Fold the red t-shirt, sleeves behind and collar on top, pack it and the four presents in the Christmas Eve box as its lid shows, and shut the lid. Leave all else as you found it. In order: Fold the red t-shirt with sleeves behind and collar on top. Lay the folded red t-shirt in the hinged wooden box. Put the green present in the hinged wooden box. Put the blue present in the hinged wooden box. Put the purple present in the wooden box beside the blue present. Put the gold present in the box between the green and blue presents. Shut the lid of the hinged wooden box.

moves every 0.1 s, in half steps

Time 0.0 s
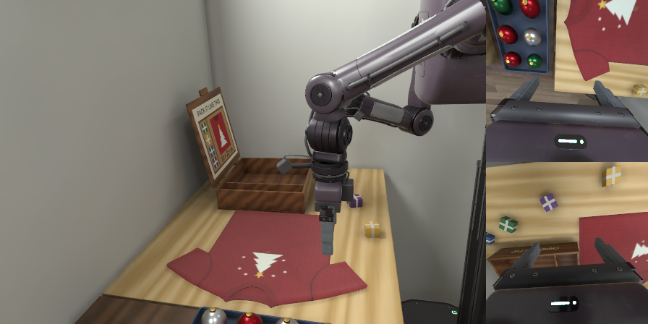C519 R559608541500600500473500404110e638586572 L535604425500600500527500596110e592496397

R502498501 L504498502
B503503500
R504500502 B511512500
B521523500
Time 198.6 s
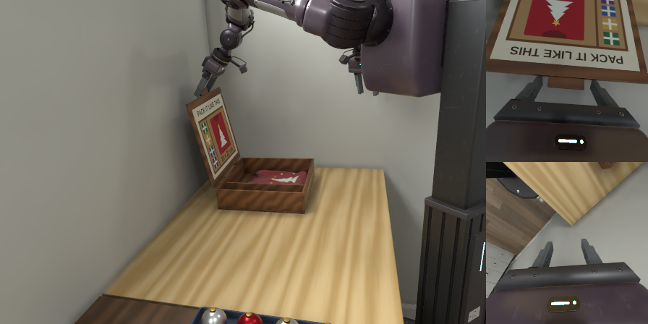C519 R606566600518598513445499583056e653452592 L458555603444582515473500404096e498476522

L504500497
hold
hold
L502500496500500500494
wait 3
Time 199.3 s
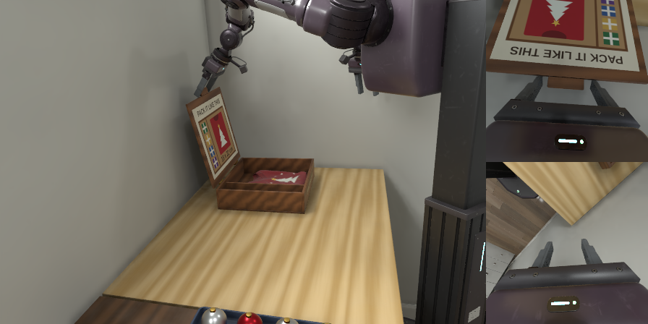C519 R606566600518598513445499583056e653452592 L458555603444581516473500404096e498476521

L503500499
L503500499500500500494
hold
L502500496500500500494
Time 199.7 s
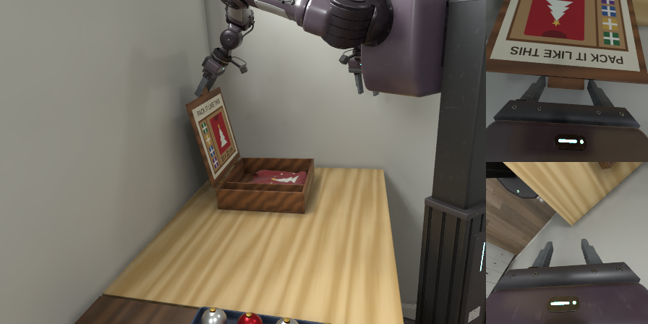C519 R606566600518598513445499583056e653452592 L458555603444581516473500404084e498476522

hold
L504500497500500500494
hold
L502500496500500500494
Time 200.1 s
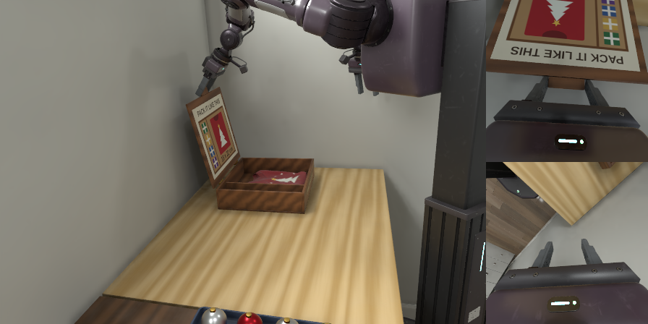C519 R606566600518598513445499583056e653452592 L458555603444581516473500404072e498476522

hold
L500500496500498500494
hold
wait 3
L509500491499500497500
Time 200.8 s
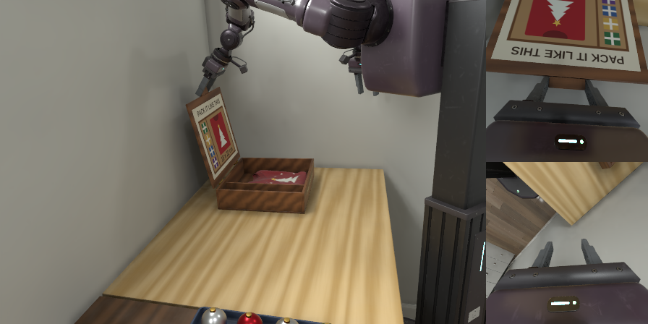C519 R606566600518598513445499583056e653452592 L458555603444581516473500404070e498476522

L517500489
L526498485499498497500
L534498484498498495500
L542498482
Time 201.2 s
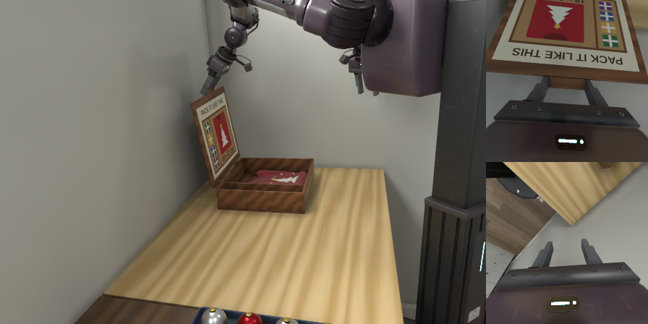C519 R606566601518598513445499583056e653452592 L463554602445582515474500404070e498475521

L547498480498500495500
L550500479498500492500
L552500480
L552502480498498495500
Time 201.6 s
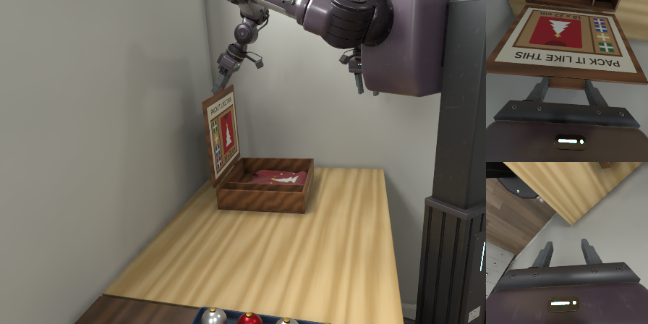C519 R606566601518598513445499583056e653452592 L474553599448584514474500404070e498473519

L552502480498500492500e507494504
L552504480498500492500e507492504
L552506480498500495500e511488506
L552506480498500495500e514484508
